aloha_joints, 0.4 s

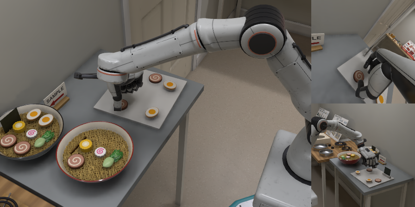R joints -14 34 85 -64 76 84, 716 30 43, 1 -1 -100, 33 -94 2, 31, tips 22 30 159, 23 103 159, 9 62 105, -14 57 94, -31 55 84. Torso joints 465. Camera 176 836 955, 32 -64 -70, -90 -44 -1
[-0.251, 0.591, 1.486, -1.116, 1.324, 1.467, 0.22, 0.022, 0.030, 0.159, 0.023, 0.103, 0.159, 0.009, 0.062, 0.105, -0.014, 0.057, 0.094, -0.031, 0.055, 0.084, 0.465]

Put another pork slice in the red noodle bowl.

[-0.249, 0.613, 1.514, -1.109, 1.263, 1.521, 0.23, 0.023, 0.030, 0.158, 0.023, 0.103, 0.159, 0.009, 0.062, 0.105, -0.014, 0.057, 0.094, -0.030, 0.055, 0.084, 0.465]
